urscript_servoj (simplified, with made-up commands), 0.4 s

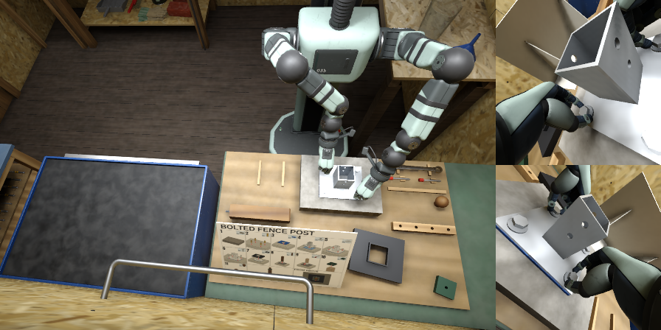R joints 126 -7 51 113 55 15 27, 457 6 94, 0 -1 -100, 100 -2 0, 8, tips 13 25 104, 14 54 105, 5 38 53, -8 35 48. L joints 130 11 13 103 -5 1 -38, 551 125 93, -1 0 -100, -83 56 1, 8, tips 14 -25 105, 13 -54 105, 6 -38 53, -8 -35 48. Torso joints 708. Base. Camera 889 -161 1136, -38 -12 -92, -10 99 -9
right: servoj([2.1958, -0.1302, 0.8868, 1.9769, 0.9583, 0.2635, 0.4737])
right: rq_move(229)
right: set_thumb([0.013, 0.025, 0.104])
right: set_index([0.014, 0.054, 0.105])
right: set_middle([0.005, 0.038, 0.053])
right: set_ring([-0.008, 0.035, 0.048])
left: servoj([2.2644, 0.1999, 0.2240, 1.7928, -0.0885, 0.0224, -0.6557])
left: rq_move(229)
left: set_thumb([0.014, -0.025, 0.105])
left: set_index([0.013, -0.054, 0.105])
left: set_middle([0.006, -0.038, 0.053])
left: set_ring([-0.008, -0.035, 0.048])
set_torso([0.708])
set_base([0.000, 0.000, 0.0000])

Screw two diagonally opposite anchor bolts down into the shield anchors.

right: servoj([2.1833, 0.1683, 0.7417, 2.0431, 0.3809, 0.3006, -0.5350])
right: rq_move(255)
right: set_thumb([0.014, 0.043, 0.099])
right: set_index([0.015, 0.039, 0.100])
right: set_middle([0.006, 0.037, 0.058])
right: set_ring([-0.008, 0.035, 0.051])
left: servoj([2.2852, 0.0013, 0.3757, 1.8520, 0.4466, 0.1826, 0.1991])
left: rq_move(255)
left: set_thumb([0.014, -0.043, 0.099])
left: set_index([0.015, -0.039, 0.100])
left: set_middle([0.006, -0.037, 0.057])
left: set_ring([-0.008, -0.034, 0.051])
set_base([0.000, 0.000, -0.0002])
